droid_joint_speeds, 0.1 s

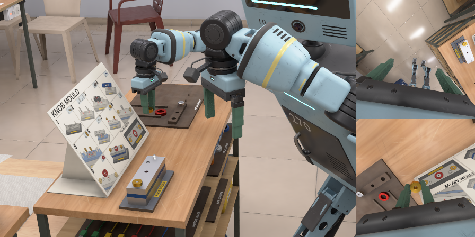R joints 94 88 -59 108 92 -97 -102, 406 -507 108, 0 1 -100, 85 53 0, 27. L joints 149 32 -85 79 -66 114 -127, 508 200 365, 0 0 -100, 0 -100 0, 110. Torso joints 387. Base. Camera 1074 1230 920, -37 -83 -42, -90 43 -5

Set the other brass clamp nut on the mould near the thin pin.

[0.66, -0.44, -0.62, 0.24, -0.05, -0.05, -0.62, 1.00, 0.00, 0.00, 0.00, 0.01, 0.00, 0.00, 0.00, 0.00, 0.001, 0.000, 0.000, 0.00]
